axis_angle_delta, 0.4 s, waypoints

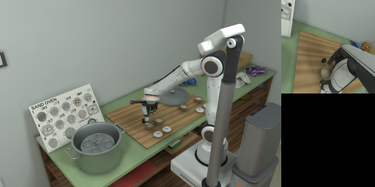R 530 54 113, -1 1 -100, 82 -58 -1, 45, tips 22 21 177, 22 112 178, 9 62 106, -14 57 94, -30 56 84. Base. Camera -504 925 1110, 67 -54 -51, -64 -77 -2

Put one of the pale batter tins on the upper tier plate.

position: 0.1 -3.3 -2.4; rotation: -0.18 -0.09 -0.98 3.3; gripper: 4.4; thumb: 0.0 0.0 0.0; index: 0.0 0.0 0.0; middle: 0.1 0.0 0.0; ring: 0.0 0.0 0.0; little: 0.1 0.0 0.0
base: 0.0 0.0 0.0
